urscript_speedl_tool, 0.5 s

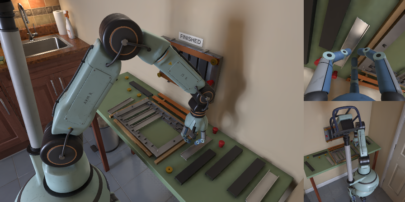R 171 633 570, 0 100 0, -63 0 78, 19, tips 0 -17 147, 15 8 146, -15 9 146. Base. Camera 677, -1 59 80, 100 2 0

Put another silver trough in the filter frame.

speedl(in_tool([0.000, 0.000, 0.047, 0.00, 0.00, 0.00]), a=5)
rq_move(222)
set_thumb([0.000, 0.000, 0.000])
set_index([0.000, 0.000, 0.000])
set_middle([0.000, 0.000, 0.000])
set_base([0.000, 0.000, 0.000])
